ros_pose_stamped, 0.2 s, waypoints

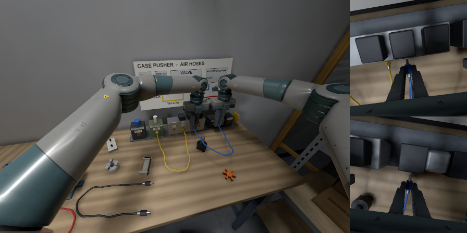R 725 -252 926, -1 0 -100, 22 -97 0, 15. L 690 -100 926, -1 0 -100, 23 -97 0, 15. Base. Camera 147 -1 1362, 83 1 -55, 2 -100 0
right_pose: {position: {x: 0.7248, y: -0.2525, z: 0.9262}, orientation: {x: -0.994, y: -0.113, z: 0.006, w: 0.000}}
right_gripper: {position: 0.0154}
left_pose: {position: {x: 0.6901, y: -0.1004, z: 0.9259}, orientation: {x: -0.993, y: -0.116, z: 0.003, w: 0.001}}
left_gripper: {position: 0.0154}
base: {forward: 0.0000, left: 0.0000, turn_left: 0.000}

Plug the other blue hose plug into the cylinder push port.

right_pose: {position: {x: 0.7249, y: -0.2520, z: 0.9048}, orientation: {x: -0.994, y: -0.113, z: 0.003, w: 0.000}}
right_gripper: {position: 0.0004}
left_pose: {position: {x: 0.6903, y: -0.1011, z: 0.9043}, orientation: {x: -0.993, y: -0.116, z: 0.000, w: -0.001}}
left_gripper: {position: 0.0000}
base: {forward: 0.0000, left: -0.0001, turn_left: 0.000}
